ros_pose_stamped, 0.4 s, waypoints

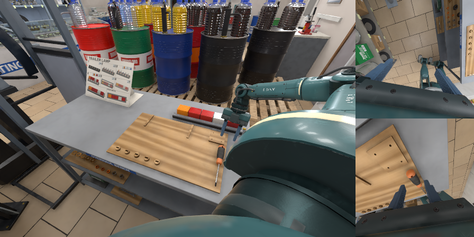R 280 -520 103, -13 39 -91, -96 -29 1, 48. L 400 361 463, 0 -1 -100, 0 -100 1, 110. Base. Head -40 40. Camera 94 -55 582, 58 -49 -65, -64 -77 0
right_pose: {position: {x: 0.2804, y: -0.5196, z: 0.1026}, orientation: {x: -0.785, y: 0.582, z: 0.175, w: 0.122}}
right_gripper: {position: 0.0478}
left_pose: {position: {x: 0.4005, y: 0.3606, z: 0.4627}, orientation: {x: 1.000, y: -0.002, z: 0.000, w: 0.007}}
left_gripper: {position: 0.1100}
base: {forward: 0.0000, left: 0.0000, turn_left: 0.000}
head: {pan: -0.700, tilt: 0.702}

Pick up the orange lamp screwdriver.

right_pose: {position: {x: 0.2720, y: -0.4805, z: 0.0862}, orientation: {x: -0.829, y: 0.499, z: 0.218, w: 0.126}}
left_pose: {position: {x: 0.4006, y: 0.3606, z: 0.4627}, orientation: {x: 1.000, y: -0.002, z: 0.000, w: 0.007}}
base: {forward: 0.0002, left: 0.0001, turn_left: 0.000}
head: {pan: -0.699, tilt: 0.702}
